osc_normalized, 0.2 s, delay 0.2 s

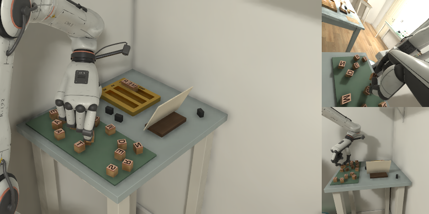R 437 40 66, -7 -3 -100, -85 -52 7, 7, tips 24 47 154, 25 86 157, 9 63 89, -14 60 80, -31 60 72. Camera -270 -539 769, 74 38 -55, 49 -87 6

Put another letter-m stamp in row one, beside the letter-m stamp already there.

[0.092, 0.020, 0.012, -0.007, 0.007, 0.342, 1.00, 0.000, 0.000, 0.000, 0.000, 0.000, 0.000, 0.000, 0.000, 0.000, 0.000, 0.000, 0.000, 0.000, 0.000, 0.000]
